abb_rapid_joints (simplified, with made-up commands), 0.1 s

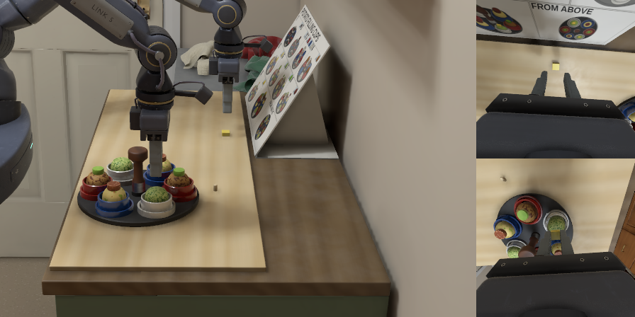R joints -11 29 -12 101 -18 52 12, 465 -226 109, 0 0 -100, -2 -100 0, 18. L joints -4 53 -2 63 -21 66 11, 612 193 86, 0 0 -100, -2 -100 0, 33. Torso joints 528. Base. Camera 532 -1518 682, 6 92 -39, 100 -5 3
T_ROB_R: MoveAbsJ [-10.5,29.2,-12.2,101.1,-18.0,51.6,12.3], v10, fine, tool0;
T_ROB_R: g_MoveTo 17.7;
T_ROB_L: MoveAbsJ [-4.2,53.2,-1.5,63.2,-20.8,66.2,11.2], v10, fine, tool0;
T_ROB_L: g_MoveTo 33.0;
Set_torso [528.3];
Set_base [0.0,0.0,0.0];

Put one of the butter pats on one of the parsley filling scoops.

T_ROB_R: MoveAbsJ [-10.2,30.2,-12.3,101.3,-18.1,50.3,12.5], v40, fine, tool0;
T_ROB_R: g_MoveTo 15.8;
T_ROB_L: MoveAbsJ [-3.3,54.2,-0.3,63.7,-22.1,64.9,12.6], v50, fine, tool0;
T_ROB_L: g_MoveTo 30.0;
